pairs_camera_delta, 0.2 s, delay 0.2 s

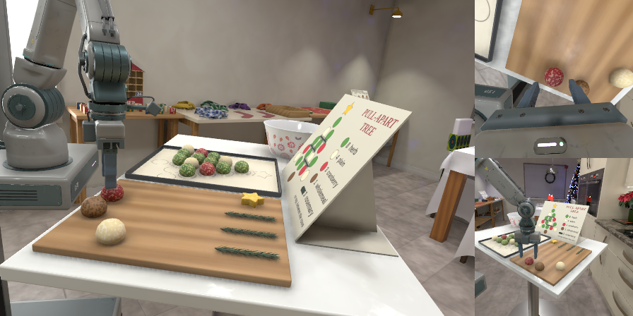R -264 38 628, -10 95 28, 45 30 -84, 60. Base. Camera 303, 10 -95 -28

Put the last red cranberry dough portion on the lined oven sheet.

position x=+0 y=+9 z=+3 rotation rx=-0.2 ry=+0.0 rz=+0.0 | base forward=+0 left=+0 turn_left=+0.0
